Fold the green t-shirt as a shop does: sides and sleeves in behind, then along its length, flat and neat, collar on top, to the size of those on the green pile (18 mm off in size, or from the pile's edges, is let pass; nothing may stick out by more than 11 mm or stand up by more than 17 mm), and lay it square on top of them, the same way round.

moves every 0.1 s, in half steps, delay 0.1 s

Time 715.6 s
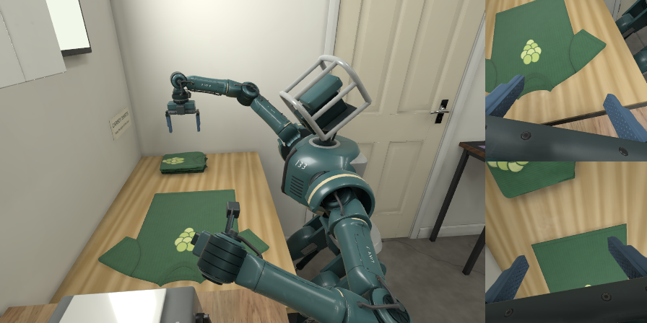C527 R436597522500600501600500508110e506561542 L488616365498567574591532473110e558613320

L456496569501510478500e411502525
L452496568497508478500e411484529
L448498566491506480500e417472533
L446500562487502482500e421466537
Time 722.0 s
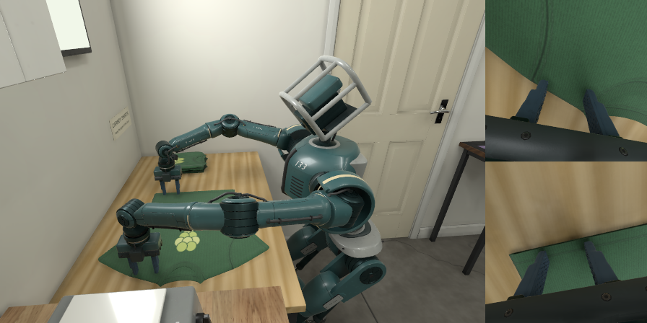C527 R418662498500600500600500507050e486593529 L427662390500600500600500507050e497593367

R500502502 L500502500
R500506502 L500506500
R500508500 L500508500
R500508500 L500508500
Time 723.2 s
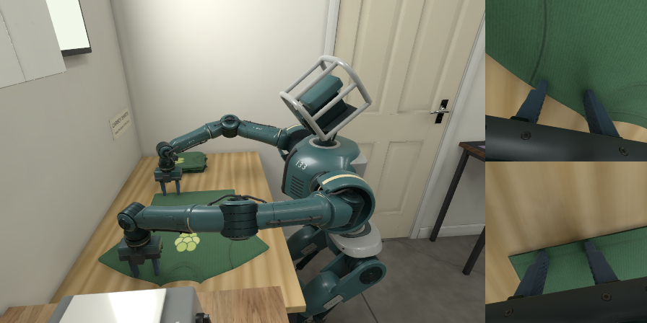C527 R418664498500600500600500507050e485594529 L427665390500600500600500507050e497595368

hold
hold
L500508500
hold
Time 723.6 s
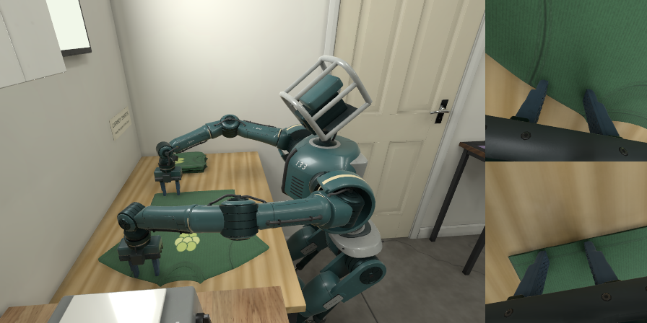C527 R418664498500600500600500507050e485594529 L427665390500600500600500507050e497595368

hold
R500508500500500500494 L498508500500500500494
hold
R500508500
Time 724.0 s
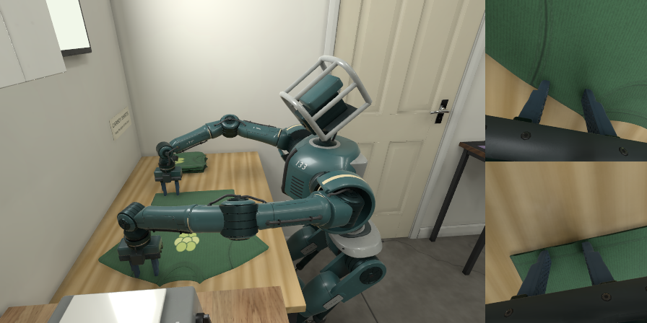C527 R418664498500600500600500507044e485594529 L427665390500600500600500507044e497595368

R500508500500500498500
R500508500500500498497 L500510500500498502497
hold
L498508498500500500500
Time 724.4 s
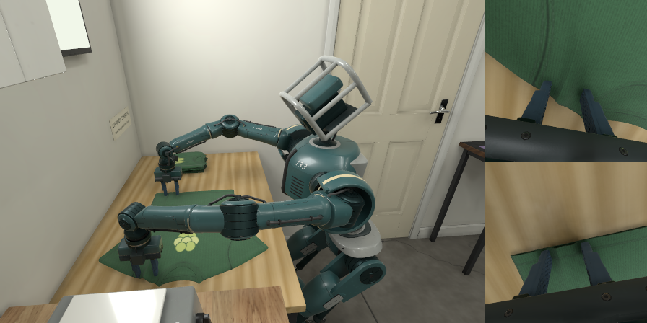C527 R418664498500600500600500507041e485594529 L427665390500600500600500508041e497595367

hold
R500508500500500500495 L498510500500500500495
hold
hold
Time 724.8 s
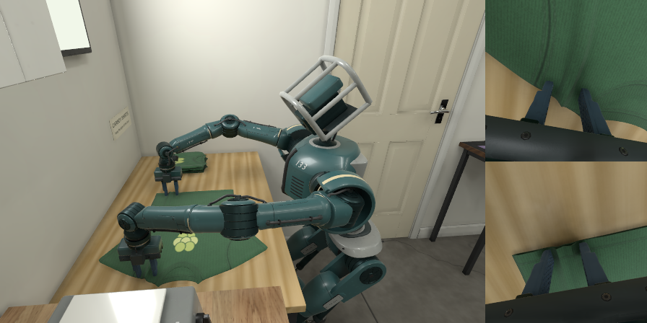C527 R418664498499600500600501507037e486594529 L427665390500600500600500508036e497595367

hold
R500510500500500498496 L498508500500500500496
hold
R500508500
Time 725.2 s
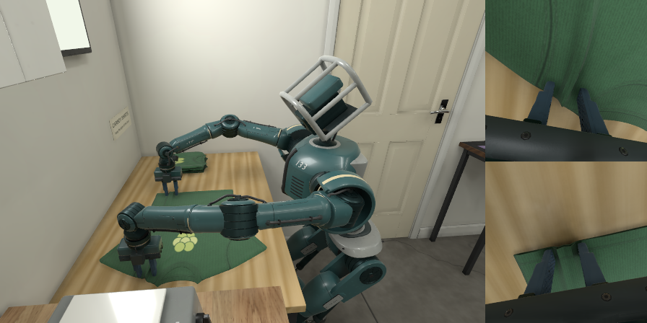C527 R418664498500600500600500507033e485594529 L427665390500600500600500508033e497595368

hold
R500508500500500500495 L500510500500500502496
hold
L498510498
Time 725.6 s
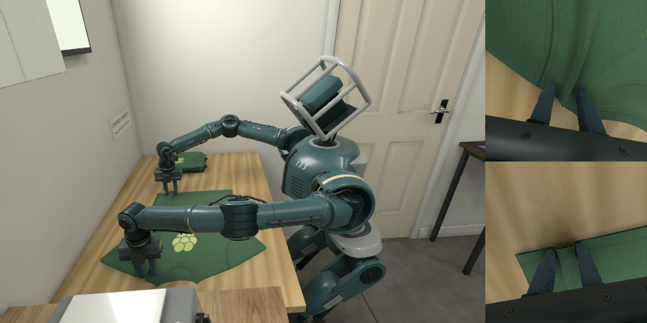C527 R418664498499600500600501507028e485594529 L427665390500600500600500508029e497595367

L498508498
R500510500500500498497 L498508500498502500495
hold
R500508500 L498510500500500500500
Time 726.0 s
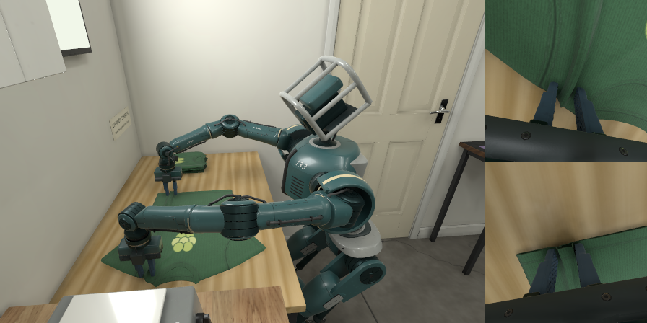C527 R418664498500600500600500507025e485594529 L427665390500600500600500507024e497595367

hold
R500508500500500498495 L500508500500500500497
hold
R500510500 L498510498
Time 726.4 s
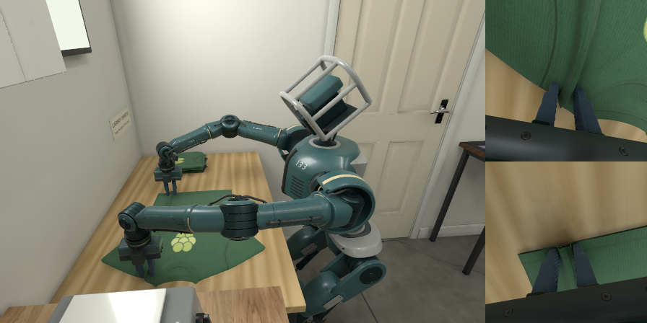C527 R418664498500600500600500507021e485594529 L427665390500600500600500508021e497595367

hold
R500508500500498500496 L498508500500500500495
hold
L498510500
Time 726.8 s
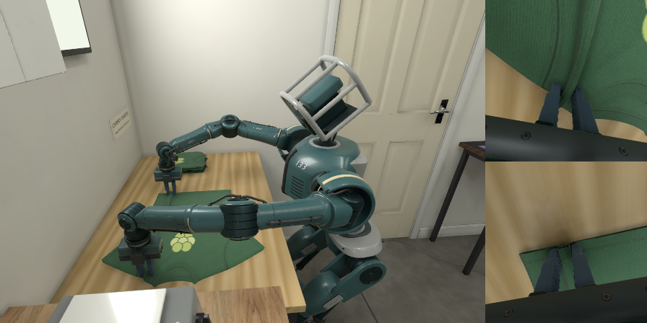C527 R418664498500600500600500508017e485594529 L427665390500600500600500508017e497595367

hold
R500510500500500498495 L500510500500500500496
hold
hold
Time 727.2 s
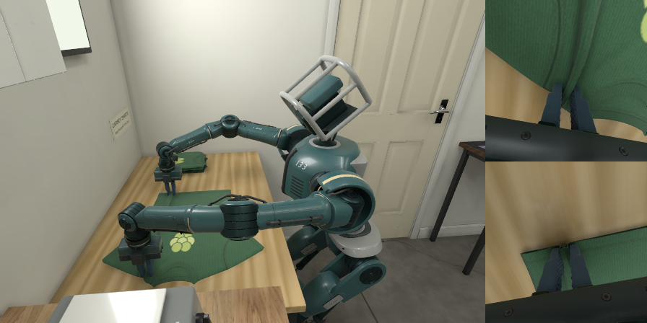C527 R418664498500600500600500508013e485594529 L427665390500600500600500508013e497595367

hold
R500508500502500500497 L498508500500500500496
R500508500502500500497
L498510500
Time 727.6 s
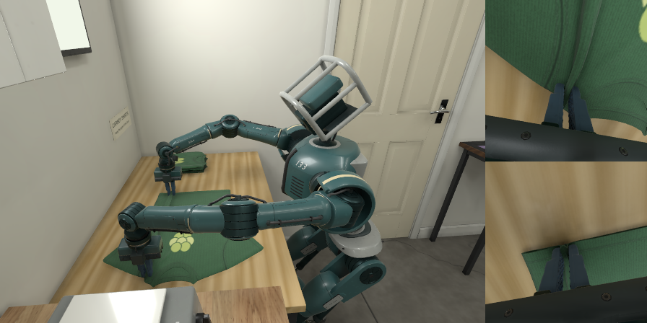C527 R418664498500600500600500508009e485594529 L427665390500600500600500508008e497595367

hold
R500510500500500498497 L500510500500500500497
hold
L498508498500500500503
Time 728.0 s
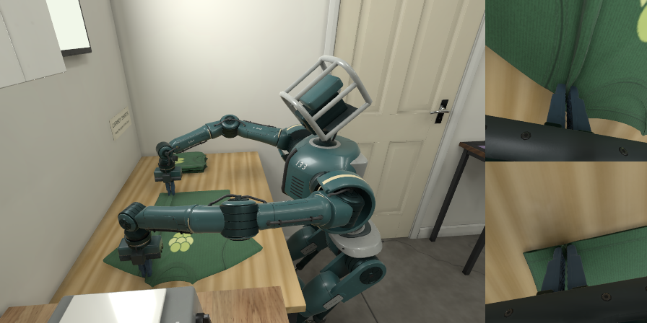C527 R418664498500600500600500508005e485594529 L427665390499600500600501508004e497595367

hold
R500508500 L500510500500502498495
R500508500500500500490
L498510500500500500500
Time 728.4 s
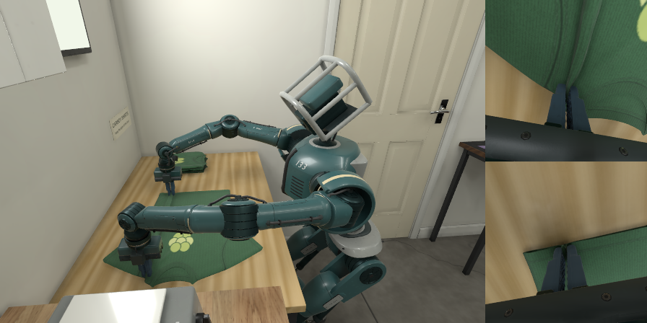C527 R418664498500600500600500508004e485594529 L427665390500600500600500507004e497595367

hold
hold
hold
hold
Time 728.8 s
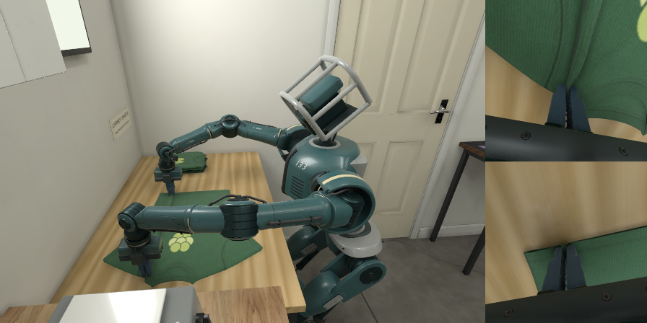C527 R418664498500600500600500508004e485594529 L427665390500600500600500508004e497595367

R500510500
hold
hold
R500506500 L500506500
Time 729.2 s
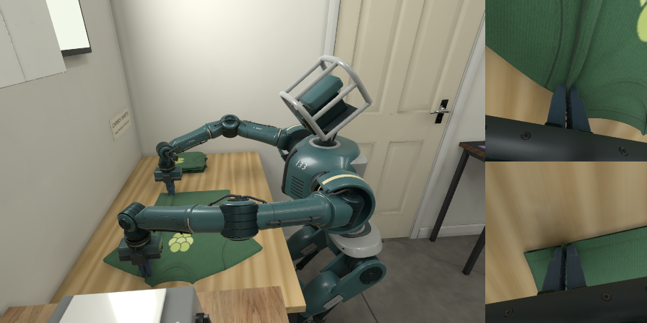C527 R418664498499600500600500508004e485594529 L427665390500600500600500508004e497595367

R500500500e500492500 L500498500e500492500
R500486500e500480500 L500486500e500480500
R500472500e500470500 L500472500e500470500
R500458500e500464502 L500458500e500462500
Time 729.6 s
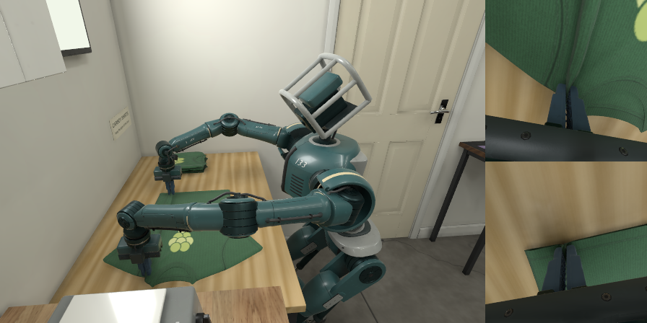C527 R418662498500600500600500508004e485592529 L427663390500600500600500508004e497593367

R500452502e500458502 L500452498e500458500
R500460502e500460500 L498460500e500462500
R500462500e500462500 L500462500e500462500
R500464500e500464500 L500464500e500462500
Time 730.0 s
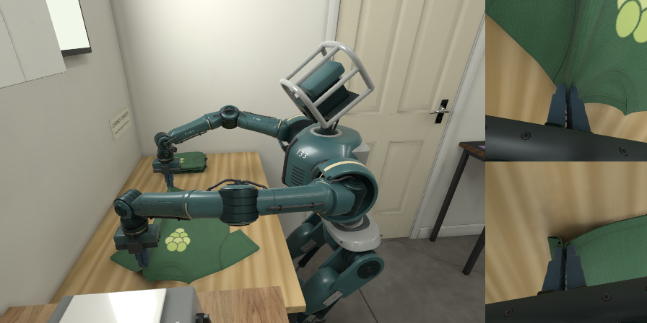C527 R418652498500600500600500508004e486583529 L427654390500600500600500508004e497584367

R500464500e500464500 L500464500e500464500
R500464500e500462500 L500464500e500464500
R500464500e500462500 L500464500e500462500
R500462500e500462500 L500464500e500462500
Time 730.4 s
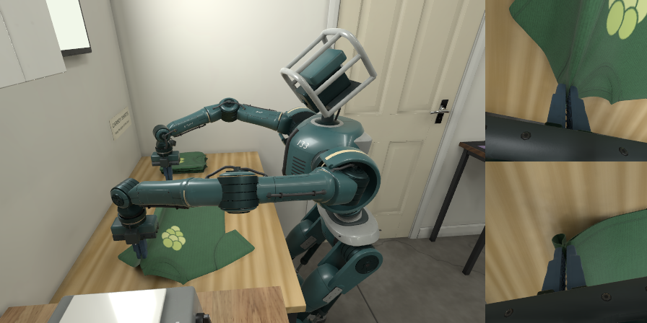C527 R418643498500600500600500508004e486573529 L427644390500600500600500508004e497574367

R500464500e500464500 L500464500e500462500
R500462500e500462500 L500460500e500462500
R500462500e500462500 L500460500e500462500
R502464500e500464500 L500464500e500464500
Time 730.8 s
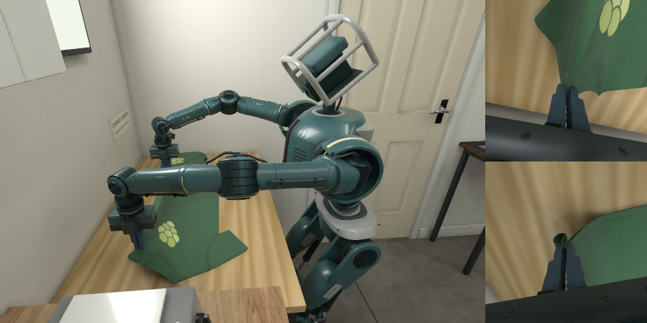C527 R418636498500600500600500508004e486567529 L427637390500600500600500508004e497568367

R500466500e500466500 L500466500e500466500
R500466502e500466500 L500466500e500466500
R500468500e500468500 L500468500e500466500
R500466500e500466500 L500466500e500466500
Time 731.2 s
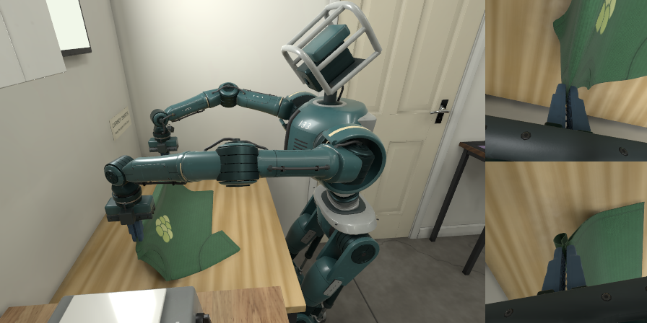C527 R418628498500600500600500508004e486559529 L427629390500600500600500508004e497560367

R500466500e500466500 L500466500e500466500
R500468500e500466500 L500468498e500466500
R500468500e500466500 L500466498e500466500
R500468500e500466500 L500468500e498466500
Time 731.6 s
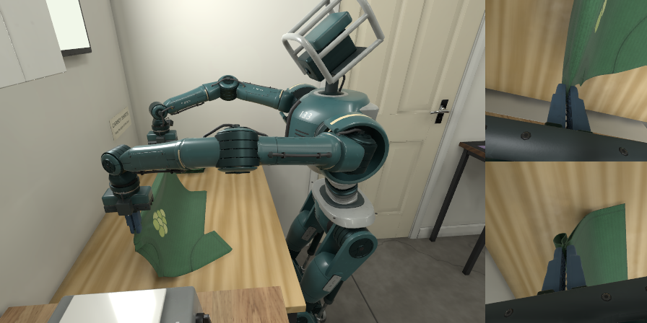C527 R418621498500600500600500508004e486552529 L427622390500600500600500508004e497553367

R500468500e498466500 L500470500e498466500
R500476500e498470500 L500476500e498470500
R500488500e498482498 L500488500
hold
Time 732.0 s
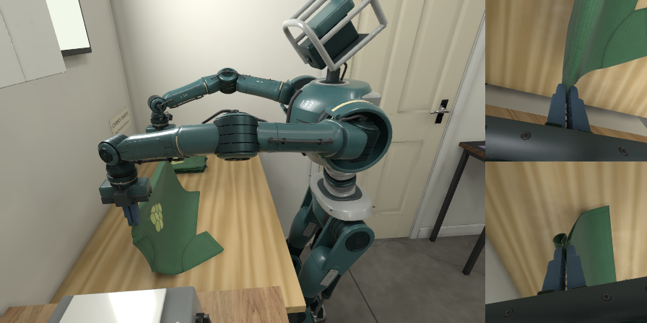C527 R418615498500600500600500508004e485545529 L427616390500600500600500508004e497545367

hold
hold
L500496500
hold
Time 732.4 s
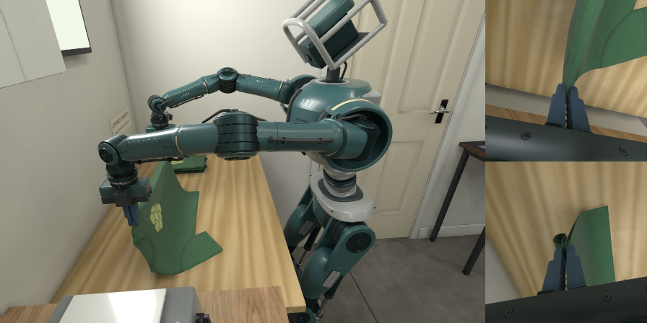C527 R418615498500600500600500508004e485544529 L427616390500600500600500508004e497545367

R500498502
hold
hold
hold
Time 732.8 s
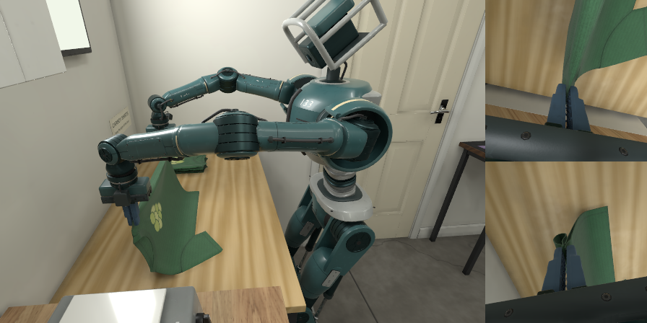C527 R418615498500600500600500508004e485544529 L427616390500600500600500508004e497545367

hold
hold
hold
hold
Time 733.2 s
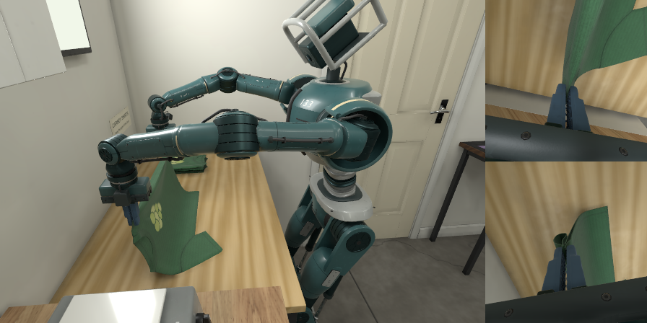C527 R418615498500600500600500508004e485544529 L427616390500600500600500508004e497545367

hold
hold
hold
R498494500 L498494500500500502500
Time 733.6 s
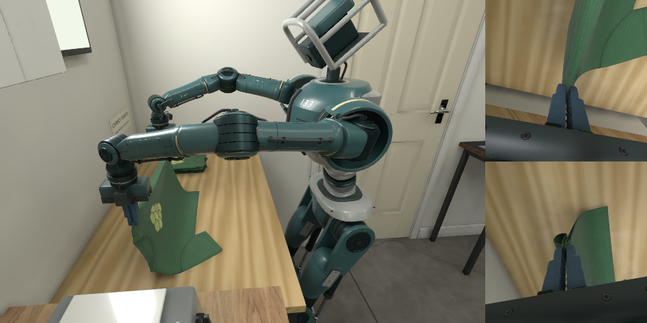C527 R418615498500600500600500508004e485544529 L427616390500600500600500508004e497545367

R496486498500500504500 L496486500498500504500
R492478498498500506500 L492478498498500506500
R490472500498500508500 L490472498498500508500
R488466500498500512500 L488464498500500512500
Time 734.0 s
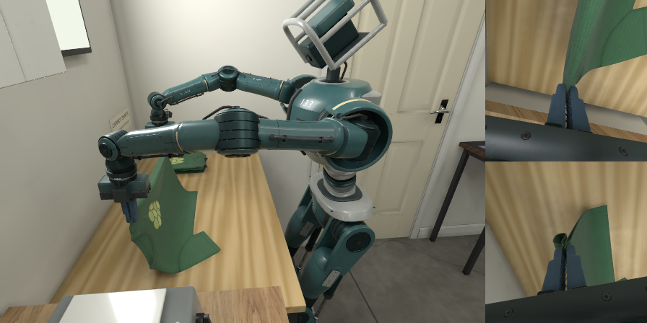C527 R417611498497600500600503508004e486542529 L425613390497600499600503508004e498543367

R486460498500500514500 L486458498500500514500
R486456498500500514500 L486456498498500514500
R484454499498500514500 L484456499498500514500
R484456501498500514500 L484454499498500514500
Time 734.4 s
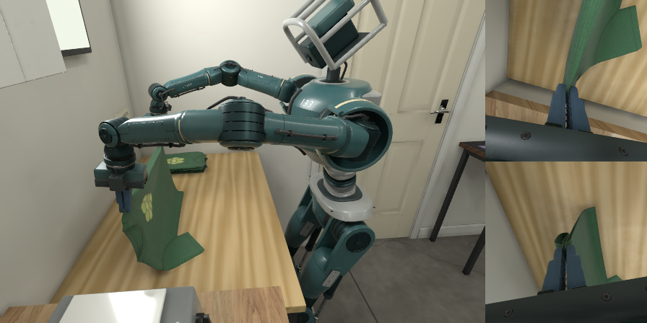C527 R414603498487599499599513508004e488538532 L422604390487599499599513507004e500539365

R484454501498500514500 L484454501498500514500
R484454499498500514500 L484454499498500514500
R484456499498500514500 L486456496498500514500
R484456499498500514500 L486454498498500514500
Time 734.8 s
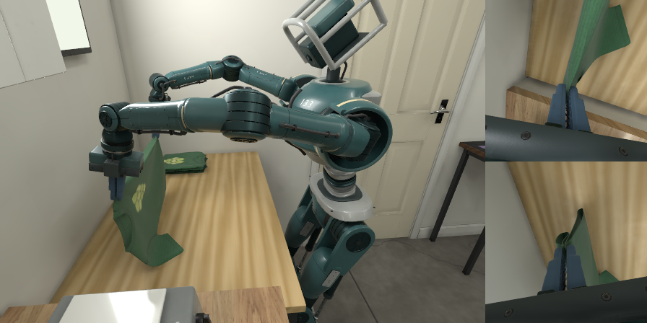C527 R411593498477597498597523507004e490533534 L419594389477597498597524507004e502534363

R484454501499500516500 L484454499498500514500
R484454501501500516500 L484454499498500514500
R484454499498500514500 L484454499500500514500
R484454499498500514500 L484454499499500516500e512476500
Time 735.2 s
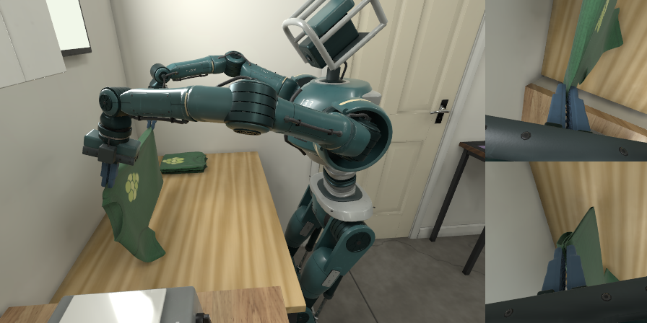C527 R407583497466594497594534507004e492529535 L416584389467594497594533507004e504530363

R484454501498500514500e510478500 L486454498499500516500
R486456500498500514500 L486454500498500514500
R486456498500500514500 L486456498498500512500
R486462498500502512500 L486462498498500512500
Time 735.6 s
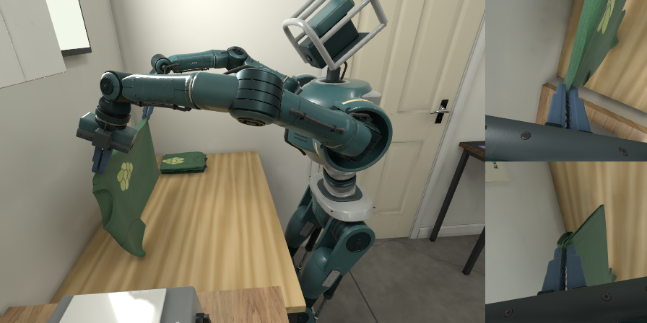C527 R404573497457590496590543507004e494525535 L412574389457590496590543507004e506526362

R488468498498502510500 L490468500500500510500
R492476500498500508500 L492476500500500508500
R494482500500500506500 L494484498500500506500
R496492500500500504500 L498492500
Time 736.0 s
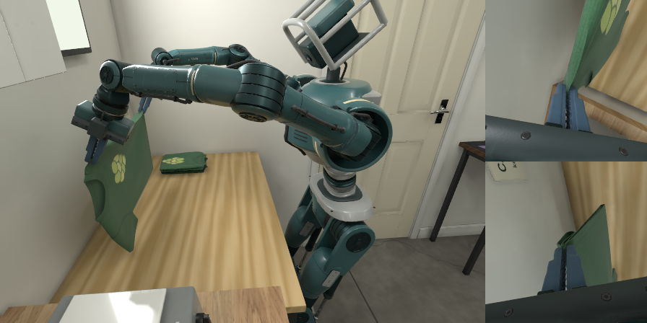C527 R402567497451587496587549506004e495523535 L410568389451587496587549506003e507524363

hold
L500500500
hold
hold
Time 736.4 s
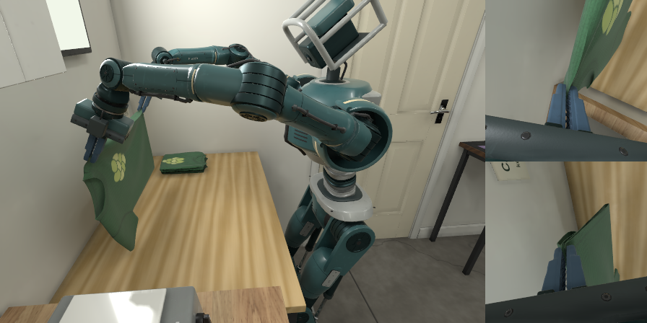C527 R402566497450587496586550506004e495522535 L410568389450587496586550507003e508523362

hold
hold
hold
hold
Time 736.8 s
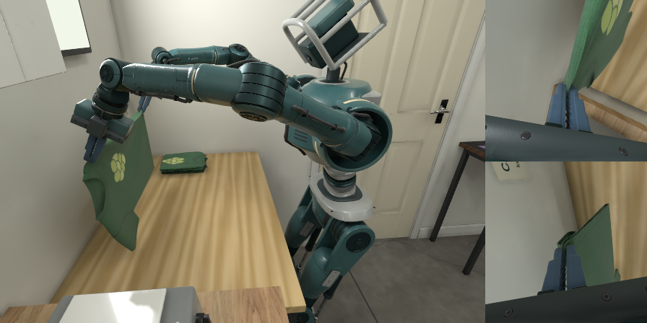C527 R402566497450587496586550506004e495522535 L410568389450587496586550507003e507523362

hold
hold
hold
hold
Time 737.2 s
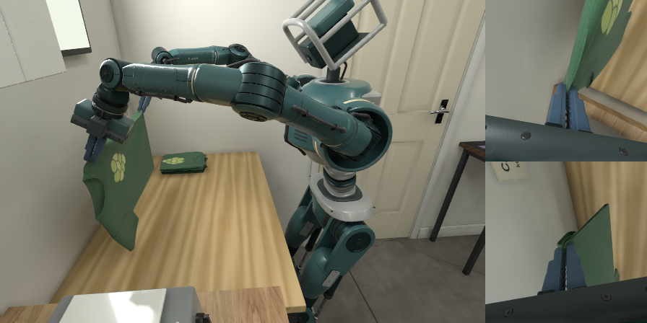C527 R402567497450587496586550506004e495523535 L410568389450587496586550506003e507523362

R508504500 L506504500
R516510501502498500500 L514510500
R522514503 L522514499
R528516503 L528516501
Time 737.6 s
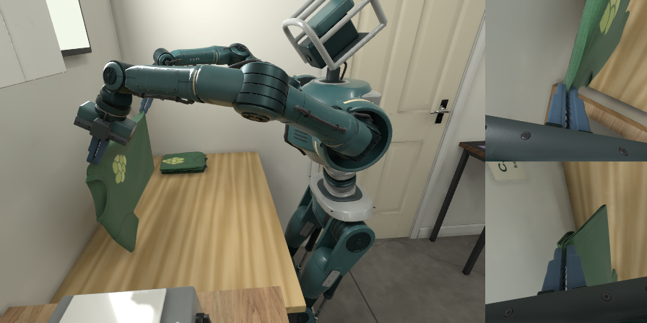C527 R404568497450587496587550507004e496522537 L412569389450587496586550507003e508523361

R536522501 L534522503498500500500
R542528503 L542528503
R544532505 L544530503
R546532505e517508539 L546532503
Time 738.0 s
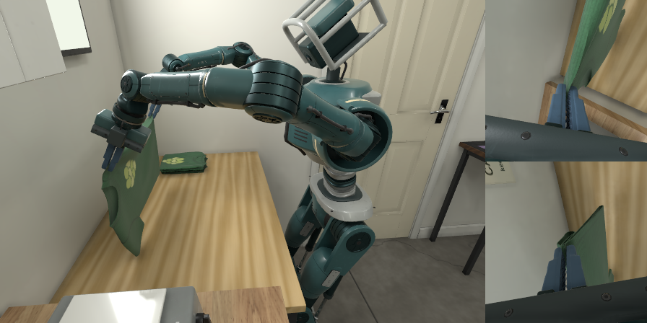C527 R412573498450587496586550507004e500521543 L420574389450586496586550506003e513522356

R546532503e515512538 L546534505
R546532503 L546534505
R546534503e515512532 L546536503e519514469
R546534503e513522536 L544534503e517518471
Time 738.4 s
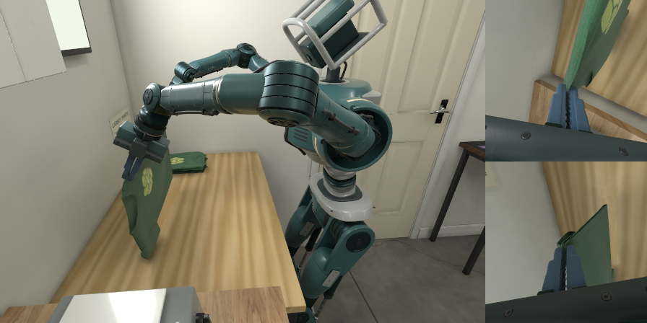C527 R422580499450587496586550507004e504522551 L430582390450586496586550506003e518522350

R544534505 L544534505
R544534505 L544534505
R544534503 L544534503e515516476
R546534503e513518526 L544536503e513526474
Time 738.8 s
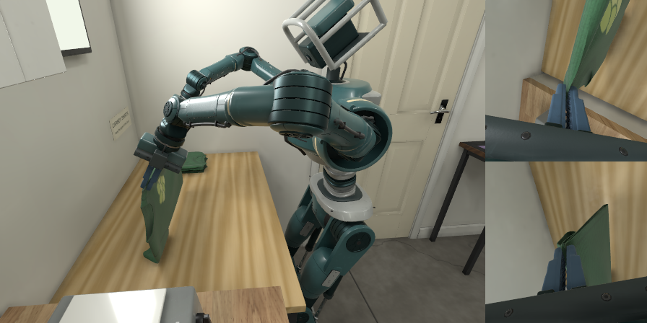C527 R432588499450587496586550507004e507526557 L440589391450586496586550506003e522525344

R544536503e511530530 L544538503e513524476
R544536505 L544536503
R544536505 L544536503
R544536503 L544536503e509522484
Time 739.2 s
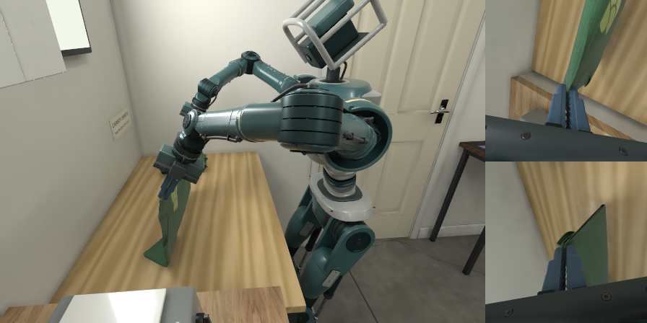C527 R441596500450587497586550507004e509531563 L449597391450586496586550506003e525529339

R542536503 L542536503e509532480
R542536503e511526520 L542538503500498500500e507530480
R544536503e509536522 L544538503e508522486
R542538505 L542538505
